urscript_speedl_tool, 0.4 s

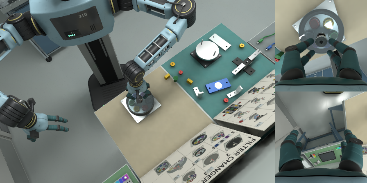R -423 761 190, 0 100 0, 96 0 28, 112, tips 19 -66 131, 19 66 131, -19 66 131, -19 -66 131. L -85 912 392, 0 100 0, -99 0 -11, 36, tips 19 26 132, 19 -26 131, -19 -25 131, -19 25 131. Base. Camera 995, -9 91 40, 100 10 0

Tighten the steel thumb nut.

speedl(in_tool([0.000, 0.000, 0.000, 0.00, 0.00, 0.00]), a=5) # right
rq_move(0) # right
set_thumb([0.000, 0.000, 0.000]) # right
set_index([0.000, 0.000, 0.000]) # right
set_middle([0.000, 0.000, 0.000]) # right
set_ring([0.000, 0.000, 0.000]) # right
speedl(in_tool([0.015, 0.034, 0.002, 0.00, 0.00, -2.14]), a=5) # left
rq_move(173) # left
set_thumb([0.000, 0.000, 0.000]) # left
set_index([0.000, 0.000, 0.000]) # left
set_middle([0.000, 0.000, 0.000]) # left
set_ring([0.000, 0.000, 0.000]) # left
set_base([0.000, 0.000, 0.000])
